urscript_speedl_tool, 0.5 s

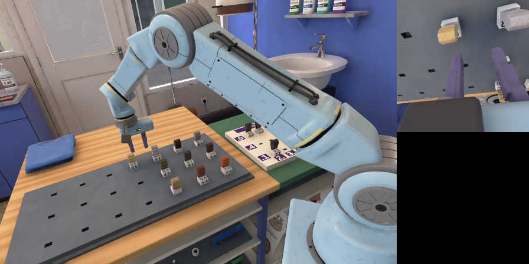R -256 391 645, 0 100 0, 90 0 44, 34. Base. Camera 495, -5 48 88, 99 10 0

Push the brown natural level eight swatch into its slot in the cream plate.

speedl(in_tool([0.020, -0.048, 0.008, 0.00, 0.00, 0.00]), a=5)
rq_move(136)
set_base([0.000, 0.000, 0.000])
